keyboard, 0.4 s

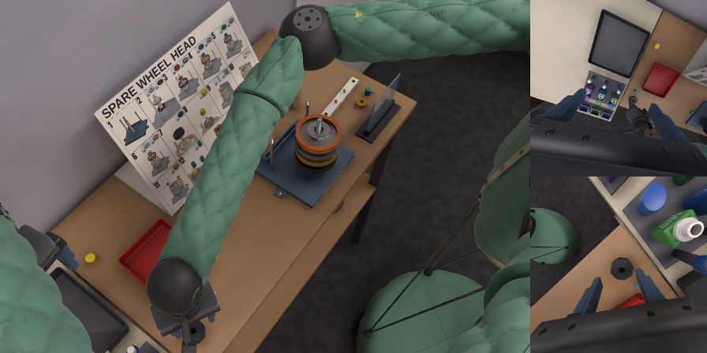R -149 980 286, 1 100 1, -90 1 -43, 59. L -332 718 250, 0 100 0, 47 0 88, 110. Camera 1903, -1 84 54, 100 1 0

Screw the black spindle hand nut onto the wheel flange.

R> a4 f14 s4 q2
